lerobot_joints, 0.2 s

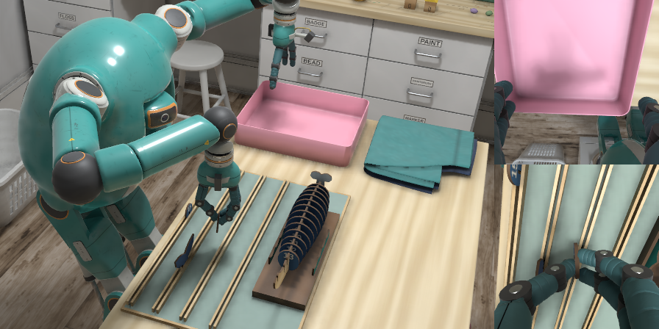R joints 85 85 -53 122 100 -93 40, 408 -269 108, 0 2 -100, 95 32 1, 0, tips 0 -7 145, 12 8 146, -12 7 146. L joints 77 85 -27 124 -72 110 -28, 373 287 189, 1 0 -100, 0 -100 0, 126, tips 0 75 145, 12 -74 147, -12 -74 147. Torso joints 438. Base. Camera 830 -1384 1062, -25 78 -57, 94 33 4
{"right_j1.pos": 84.5, "right_j2.pos": 84.8, "right_j3.pos": -53.1, "right_j4.pos": 122.2, "right_j5.pos": 100.0, "right_j6.pos": -92.6, "right_j7.pos": 40.2, "right_grip.pos": 0, "right_thumb_x.pos": 0.0, "right_thumb_y.pos": -7.4, "right_thumb_z.pos": 144.8, "right_index_x.pos": 11.5, "right_index_y.pos": 8.1, "right_index_z.pos": 146.0, "right_middle_x.pos": -11.5, "right_middle_y.pos": 7.3, "right_middle_z.pos": 146.5, "left_j1.pos": 77.1, "left_j2.pos": 84.6, "left_j3.pos": -27.3, "left_j4.pos": 123.7, "left_j5.pos": -71.5, "left_j6.pos": 110.1, "left_j7.pos": -27.6, "left_grip.pos": 100, "left_thumb_x.pos": 0.0, "left_thumb_y.pos": 75.1, "left_thumb_z.pos": 145.4, "left_index_x.pos": 11.5, "left_index_y.pos": -74.0, "left_index_z.pos": 146.6, "left_middle_x.pos": -11.5, "left_middle_y.pos": -74.0, "left_middle_z.pos": 146.6, "t1.pos": 438.0, "forward.pos": 0.0, "left.pos": 0.0, "turn_left.pos": 0.0}

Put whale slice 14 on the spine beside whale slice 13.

{"right_j1.pos": 87.3, "right_j2.pos": 82.7, "right_j3.pos": -53.8, "right_j4.pos": 113.1, "right_j5.pos": 100.1, "right_j6.pos": -95.4, "right_j7.pos": 19.0, "right_grip.pos": 0, "right_thumb_x.pos": 0.0, "right_thumb_y.pos": 13.7, "right_thumb_z.pos": 132.8, "right_index_x.pos": 11.5, "right_index_y.pos": -7.4, "right_index_z.pos": 138.5, "right_middle_x.pos": -11.5, "right_middle_y.pos": -10.2, "right_middle_z.pos": 137.9, "left_j1.pos": 76.9, "left_j2.pos": 84.6, "left_j3.pos": -27.4, "left_j4.pos": 123.7, "left_j5.pos": -71.6, "left_j6.pos": 109.9, "left_j7.pos": -27.7, "left_grip.pos": 100, "left_thumb_x.pos": 0.0, "left_thumb_y.pos": 75.1, "left_thumb_z.pos": 145.4, "left_index_x.pos": 11.5, "left_index_y.pos": -74.0, "left_index_z.pos": 146.6, "left_middle_x.pos": -11.5, "left_middle_y.pos": -74.0, "left_middle_z.pos": 146.6, "t1.pos": 438.7, "forward.pos": -0.1, "left.pos": 0.0, "turn_left.pos": 0.0}
